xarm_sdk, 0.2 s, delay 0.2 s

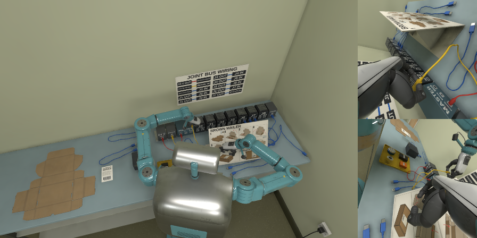R 386 -167 182, 2 0 -100, 24 97 0, 14, tips 17 27 107, 17 68 108, 6 43 74. L 557 96 214, 21 35 -91, -36 90 26, 2, tips 19 -34 106, 19 -56 108, 7 -45 63. Base. Camera -403 -62 1492, 61 16 -78, 19 -98 -5
right.set_servo_cartesian([386.2, -166.8, 182.3, 179.8, 0.9, 166.3])
right.set_gripper_position(123)
right.move_thumb(16.9, 26.6, 106.5)
right.move_index(17.2, 67.6, 107.5)
right.move_middle(6.4, 43.3, 73.9)
left.set_servo_cartesian([557.0, 96.0, 213.6, 164.1, 18.5, -163.4])
left.set_gripper_position(16)
left.move_thumb(18.7, -33.7, 106.3)
left.move_index(18.6, -56.5, 107.8)
left.move_middle(6.5, -44.6, 63.1)
base.move(0.0, 0.0, 0.0)

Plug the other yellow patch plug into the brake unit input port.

right.set_servo_cartesian([386.0, -166.9, 182.1, 179.8, 0.9, 166.3])
right.set_gripper_position(125)
right.move_thumb(16.9, 26.5, 106.5)
right.move_index(17.7, 67.9, 107.5)
right.move_middle(6.4, 43.2, 73.8)
left.set_servo_cartesian([543.4, 93.0, 124.0, 155.2, 17.9, -164.8])
left.set_gripper_position(3)
left.move_thumb(19.7, -43.7, 101.5)
left.move_index(20.5, -45.4, 100.5)
left.move_middle(6.5, -44.6, 63.0)
base.move(0.0, 0.1, 0.0)
